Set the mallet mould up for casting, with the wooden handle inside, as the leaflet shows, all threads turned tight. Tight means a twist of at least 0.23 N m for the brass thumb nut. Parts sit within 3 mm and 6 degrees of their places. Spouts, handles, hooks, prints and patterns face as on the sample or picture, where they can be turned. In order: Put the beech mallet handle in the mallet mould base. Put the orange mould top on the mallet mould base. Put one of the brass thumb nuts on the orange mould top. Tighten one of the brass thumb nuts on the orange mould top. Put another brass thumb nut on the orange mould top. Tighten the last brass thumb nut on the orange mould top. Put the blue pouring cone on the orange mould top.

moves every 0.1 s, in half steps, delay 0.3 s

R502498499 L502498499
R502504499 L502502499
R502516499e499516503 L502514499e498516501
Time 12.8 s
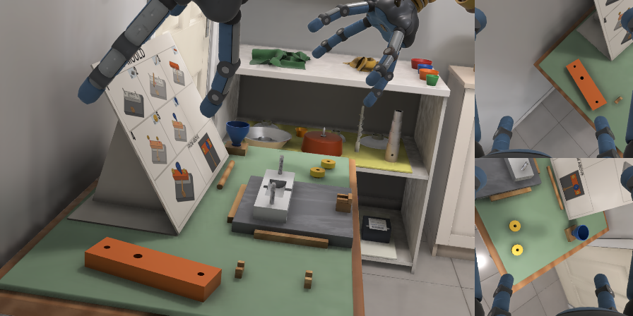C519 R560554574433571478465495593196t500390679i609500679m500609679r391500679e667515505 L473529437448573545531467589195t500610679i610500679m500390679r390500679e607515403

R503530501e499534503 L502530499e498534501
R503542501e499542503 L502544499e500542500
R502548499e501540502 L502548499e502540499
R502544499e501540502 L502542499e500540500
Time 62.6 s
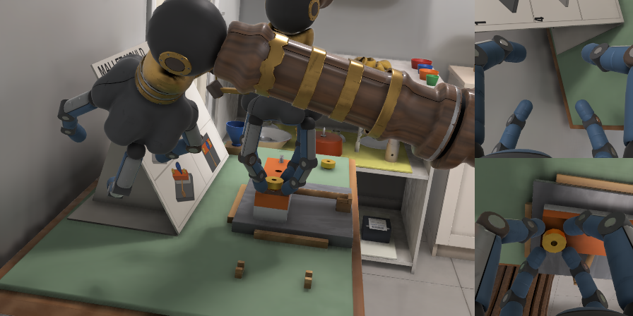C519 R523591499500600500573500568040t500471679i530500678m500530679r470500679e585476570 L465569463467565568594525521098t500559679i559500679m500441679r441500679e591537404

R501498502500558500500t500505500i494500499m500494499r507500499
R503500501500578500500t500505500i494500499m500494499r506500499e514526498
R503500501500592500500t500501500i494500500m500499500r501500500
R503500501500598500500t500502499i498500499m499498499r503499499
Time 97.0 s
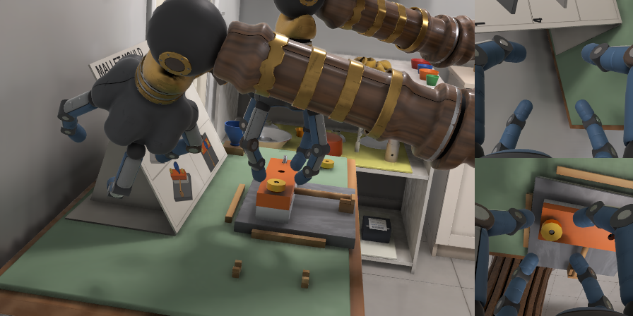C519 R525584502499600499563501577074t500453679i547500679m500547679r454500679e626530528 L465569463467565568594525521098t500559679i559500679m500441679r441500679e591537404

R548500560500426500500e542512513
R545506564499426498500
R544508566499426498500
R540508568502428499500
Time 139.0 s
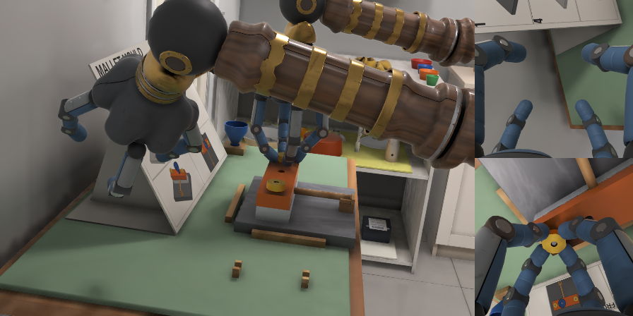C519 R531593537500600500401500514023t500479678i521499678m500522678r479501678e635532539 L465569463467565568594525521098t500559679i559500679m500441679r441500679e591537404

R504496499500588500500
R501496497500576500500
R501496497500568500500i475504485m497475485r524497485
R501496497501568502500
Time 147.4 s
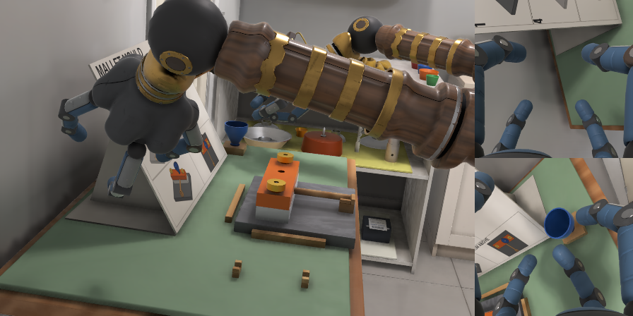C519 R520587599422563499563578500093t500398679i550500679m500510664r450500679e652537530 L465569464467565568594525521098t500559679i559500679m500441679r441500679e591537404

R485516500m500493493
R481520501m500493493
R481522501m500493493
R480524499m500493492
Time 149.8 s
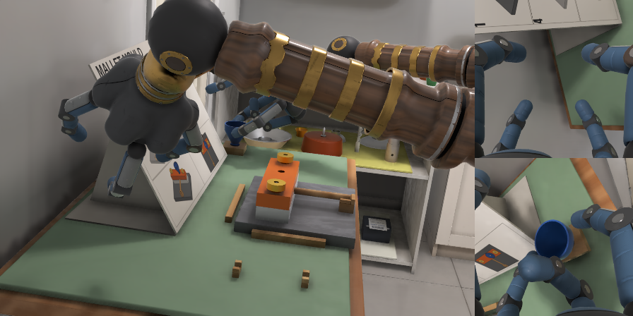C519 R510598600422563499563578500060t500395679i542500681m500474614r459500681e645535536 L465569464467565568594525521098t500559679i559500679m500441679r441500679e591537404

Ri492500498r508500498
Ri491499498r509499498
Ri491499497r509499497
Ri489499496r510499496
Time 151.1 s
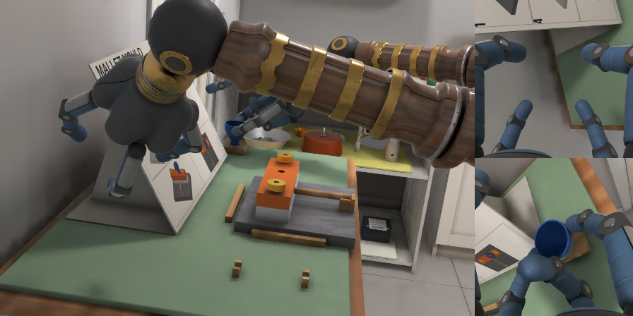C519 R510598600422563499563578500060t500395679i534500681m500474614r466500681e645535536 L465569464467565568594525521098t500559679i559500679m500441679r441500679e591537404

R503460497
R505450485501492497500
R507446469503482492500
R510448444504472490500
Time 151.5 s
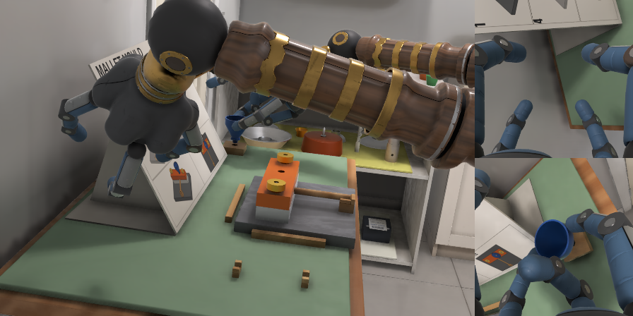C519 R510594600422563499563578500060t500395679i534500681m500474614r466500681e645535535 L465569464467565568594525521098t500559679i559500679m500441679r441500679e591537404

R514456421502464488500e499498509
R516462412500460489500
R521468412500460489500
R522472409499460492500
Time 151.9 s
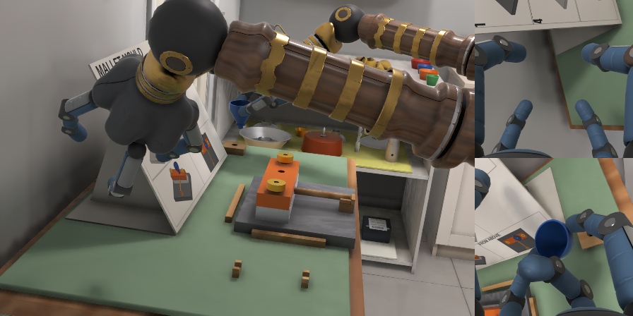C519 R512582588429569487567573514060t500395679i534500681m500474614r466500681e647536534 L465569464467565568594525521098t500559679i559500679m500441679r441500679e591537404

R523474407496460495500
R525476406494460496500
R525478406495460498500
R525480406494458500500
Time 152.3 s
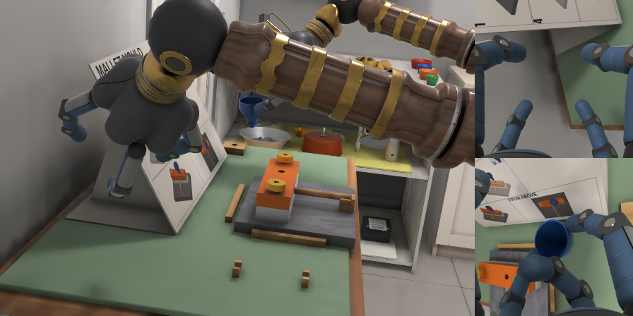C519 R517576567439573467564569534060t500395679i534500681m500474614r466500681e647536533 L465569463467565568594525521098t500559679i559500679m500441679r441500679e591537404

R527482405493458503500
R527486407491460504500
R527490407490462506500
R524500415490464508500
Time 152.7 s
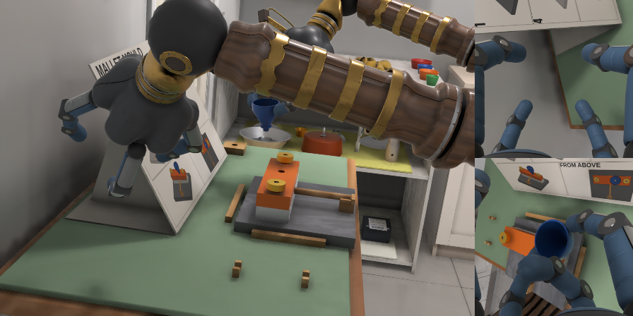C519 R522572549450572451553570548060t500395679i534500681m500474614r466500681e647536532 L465569463467565568594525521098t500559679i559500679m500441679r441500679e591537404

R520512432492470507500
R514522460493480505500
R507526484497490503500
R503522497
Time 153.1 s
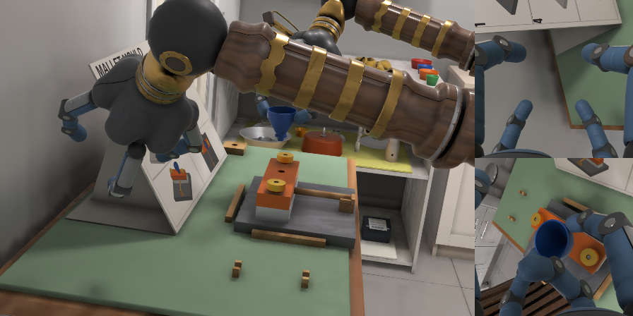C519 R528571528464566434534575556060t500395679i534500681m500474614r466500681e647537529 L465569463467565568594525521098t500559679i559500679m500441679r441500679e591537404

R502516499
hold
hold
hold
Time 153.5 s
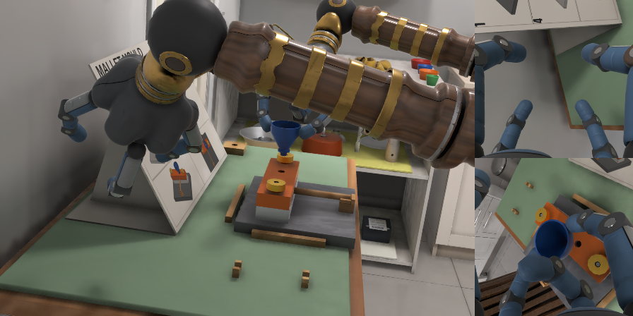C519 R529576526466564431530577557060t500395679i534500681m500474614r466500681e647537529 L465569463467565568594525521098t500559679i559500679m500441679r441500679e591537404

R503504501
R503508501
R503514501
R503520501
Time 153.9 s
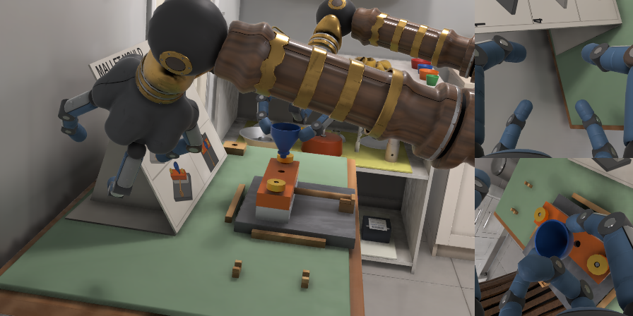C519 R529577526466564431530577557060t500395679i534500681m500474614r466500681e647537529 L465569463467565568594525521098t500559679i559500679m500441679r441500679e591537404

R502524499
R502524499
R503518501
R503512501
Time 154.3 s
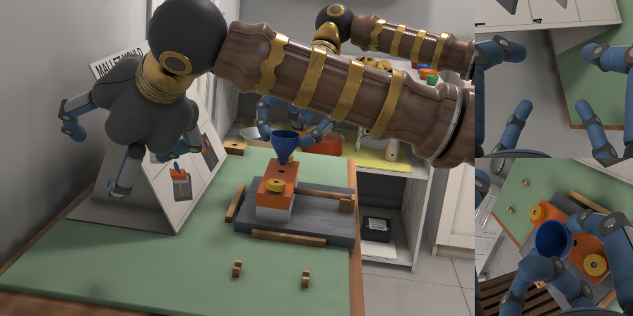C519 R529581526466564431530577557060t500395679i534500681m500474614r466500681e647537529 L465569463467565568594525521098t500559679i559500679m500441679r441500679e591537404

R502506499501500502500
R502504499
hold
hold
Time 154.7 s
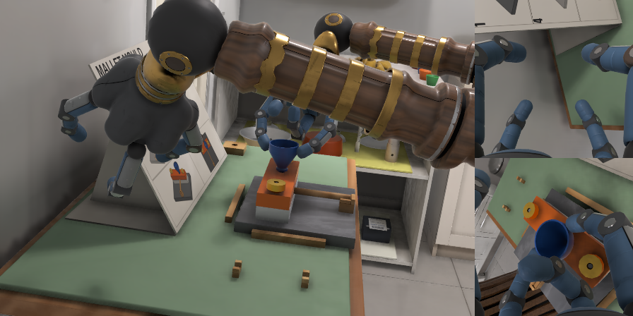C519 R529585526466564431530577557060t500395679i534500681m500474614r466500681e647537529 L465569463467565568594525521098t500559679i559500679m500441679r441500679e591537404

hold
Ri505500499r495500499
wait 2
Ri505500500r495500500
Ri505500499r495500499
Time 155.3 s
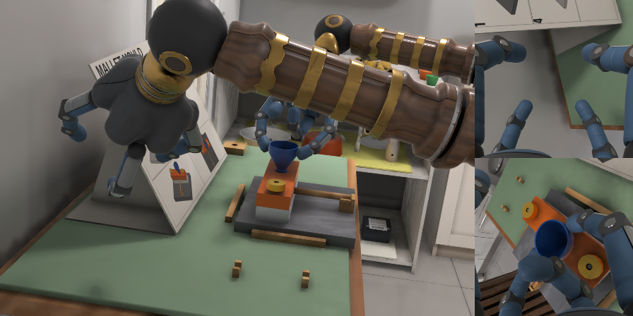C519 R529585526466564431529577557060t500395679i536500681m500474614r464500680e647537529 L465569463467565568594525521098t500559679i559500679m500441679r441500679e591537404

Ri505500499r495500499
Ri505500499r495500499
Ri505500499r494500500
Ri506500500r494500500
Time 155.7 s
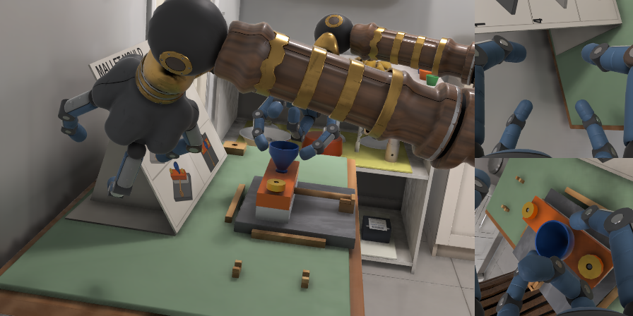C519 R529585526466564431529577557060t500395679i542500680m500474614r459500679e647537529 L465569463467565568594525521098t500559679i559500679m500441679r441500679e591537404

Ri507500500r493500500
hold
hold
R503492503
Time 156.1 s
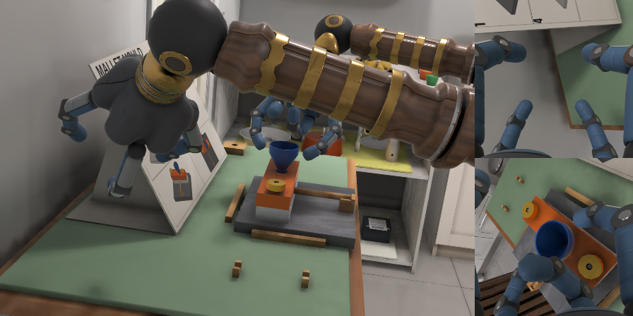C519 R529585526466564431529577557060t500395679i548500679m500474614r452500679e647537529 L465569463467565568594525521098t500559679i559500679m500441679r441500679e591537404

R506486509
R510476515
R513466521
R512456523
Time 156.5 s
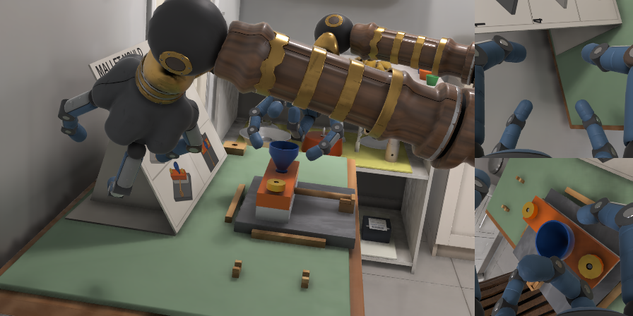C519 R529584526466564431529577557060t500395679i552500679m500474614r448500679e647537529 L465569463467565568594525521098t500559679i559500679m500441679r441500679e591537404

R509444522
R496424510501498502500
R481408495
R471410481
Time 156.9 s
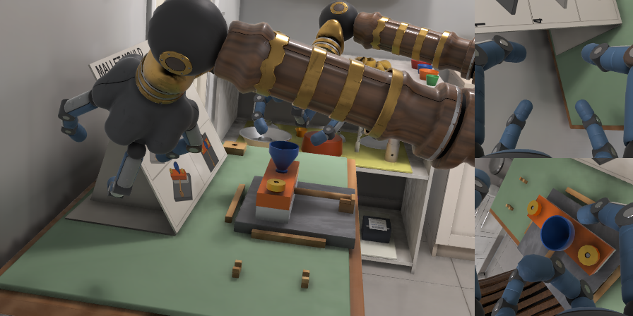C519 R531576531465564432530577557060t500395679i552500679m500474614r448500679e647537530 L465569463467565568594525521098t500559679i559500679m500441679r441500679e591537404

R467426477497500499500e469488530
R476450484
R489470494
R499484496
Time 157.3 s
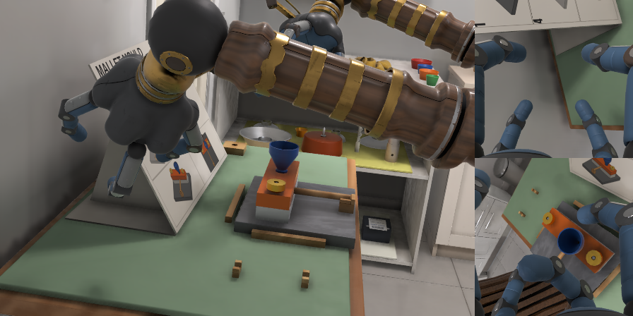C519 R526558529465564432529576558060t500395679i552500679m500474614r448500679e642535534 L465569463467565568594525521098t500559679i559500679m500441679r441500679e591537404

R502494499500500500500
hold
hold
hold
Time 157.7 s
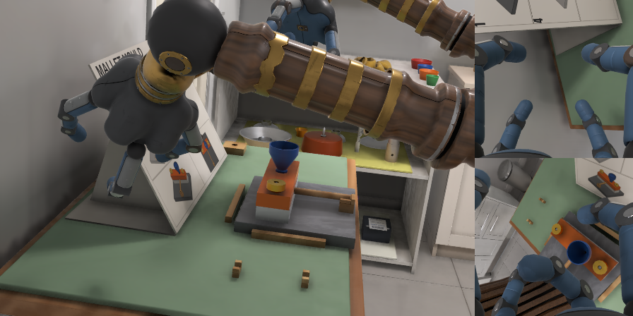C519 R523552528466564431529577557060t500395679i552500679m500474613r448500679e640534536 L465569463467565568594525521098t500559679i559500679m500441679r441500679e591537404

hold
hold
R504500500
hold
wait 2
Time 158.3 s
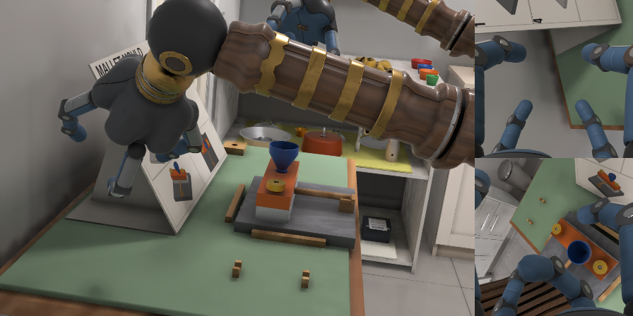C519 R523552528466564431529577557060t500395679i552500679m500474613r448500679e640534536 L465569463467565568594525521098t500559679i559500679m500441679r441500679e591537404

hold
hold
hold
hold
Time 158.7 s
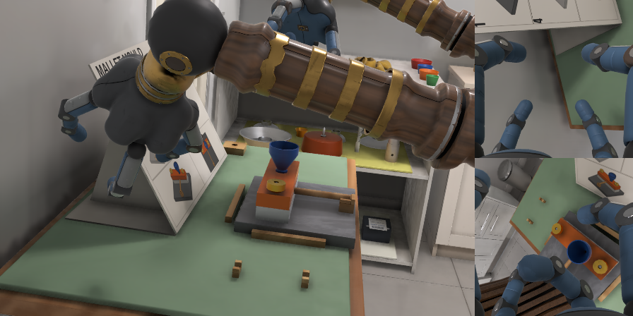C519 R524552528466564432529577557060t500395679i552500679m500474613r448500679e640534536 L465569463467565568594525521098t500559679i559500679m500441679r441500679e591537404

hold
hold
hold
hold
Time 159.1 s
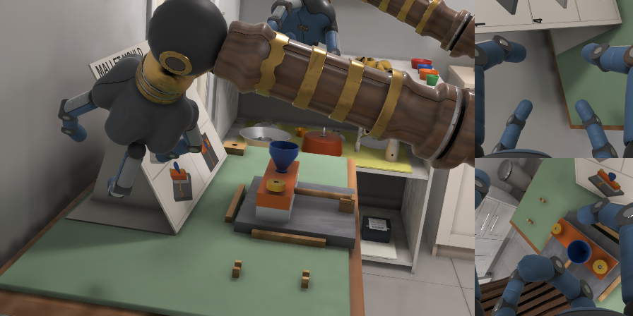C519 R524552528466564432529577557060t500395679i552500679m500474613r448500679e640534536 L465569463467565568594525521098t500559679i559500679m500441679r441500679e591537404

done
